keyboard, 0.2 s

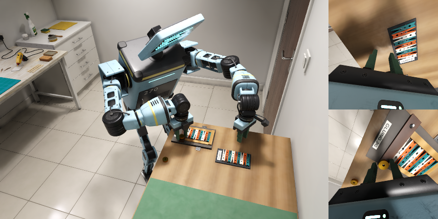R 34 869 883, 0 100 1, 88 0 48, 36. L 321 838 821, 0 100 -1, -77 -1 -64, 34. Base. Camera 913, -4 62 79, 100 6 0

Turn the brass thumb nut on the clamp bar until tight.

R> q25
